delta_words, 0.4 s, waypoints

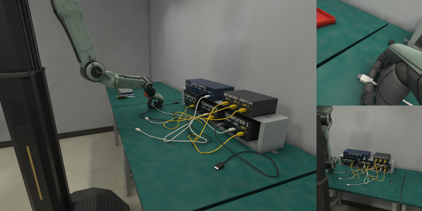R -43 415 1262, -24 93 28, 81 3 59, 1, tips 23 42 128, 25 71 130, 8 52 82, -14 49 73. Base. Camera 1211, -1 30 95, 100 2 0

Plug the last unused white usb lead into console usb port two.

R right 1 up 20 near 2 tipleft 1 close 1t501514493i502485492m500500494r500502495 B500500500
